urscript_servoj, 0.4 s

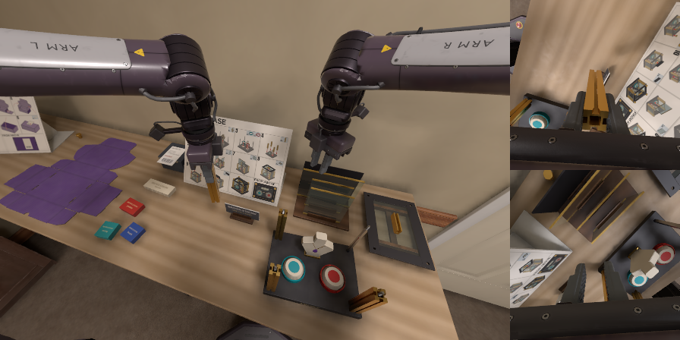R joints 131 24 -128 91 -70 37 26, 526 -156 266, -1 0 -100, -82 -57 1, 24. L joints 131 30 -122 103 -73 32 74, 479 143 264, 0 0 -100, 99 10 0, 24. Torso joints 748. Base. Head 3 46. Camera 137 3 641, 70 4 -72, 5 -100 0
servoj([2.2861, 0.4183, -2.2397, 1.5946, -1.2294, 0.6405, 0.4585]) # right
rq_move(200) # right
servoj([2.2895, 0.5222, -2.1267, 1.7993, -1.2728, 0.5582, 1.2933]) # left
rq_move(200) # left
set_torso([0.748])
set_base([0.000, 0.000, 0.0000])
set_head([0.0514, 0.7969])

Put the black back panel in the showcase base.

servoj([2.0736, 0.3797, -2.3048, 1.1822, -1.2731, 0.6366, 0.7285]) # right
servoj([2.2920, 0.5110, -2.1183, 1.7990, -1.2769, 0.5647, 1.2878]) # left
rq_move(221) # left
set_base([0.000, 0.000, -0.0001])
set_head([0.0537, 0.7969])
